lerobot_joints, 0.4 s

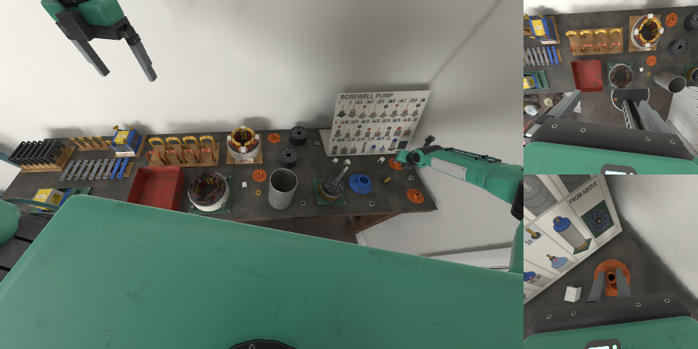R joints 71 47 -116 50 87 -23 -148, 733 -579 23, 49 -14 -86, -26 -97 1, 19. L joints -16 121 30 114 122 -88 36, 460 384 526, 0 0 -100, 0 -100 0, 110. Torso joints 755. Base. Camera 121 12 750, 49 9 -86, 18 -98 0
{"right_j1.pos": 70.9, "right_j2.pos": 47.1, "right_j3.pos": -116.3, "right_j4.pos": 50.2, "right_j5.pos": 86.5, "right_j6.pos": -22.6, "right_j7.pos": -147.6, "right_grip.pos": 17, "left_j1.pos": -15.6, "left_j2.pos": 121.2, "left_j3.pos": 30.0, "left_j4.pos": 113.8, "left_j5.pos": 122.0, "left_j6.pos": -87.7, "left_j7.pos": 35.7, "left_grip.pos": 100, "t1.pos": 755.5, "forward.pos": 0.0, "left.pos": 0.0, "turn_left.pos": 0.0}

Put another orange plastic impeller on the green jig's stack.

{"right_j1.pos": 75.1, "right_j2.pos": 50.0, "right_j3.pos": -118.4, "right_j4.pos": 57.5, "right_j5.pos": 79.4, "right_j6.pos": -24.5, "right_j7.pos": -139.5, "right_grip.pos": 9, "left_j1.pos": -15.4, "left_j2.pos": 121.1, "left_j3.pos": 30.0, "left_j4.pos": 113.9, "left_j5.pos": 121.9, "left_j6.pos": -87.8, "left_j7.pos": 35.7, "left_grip.pos": 100, "t1.pos": 755.5, "forward.pos": 0.0, "left.pos": -0.2, "turn_left.pos": 0.0}
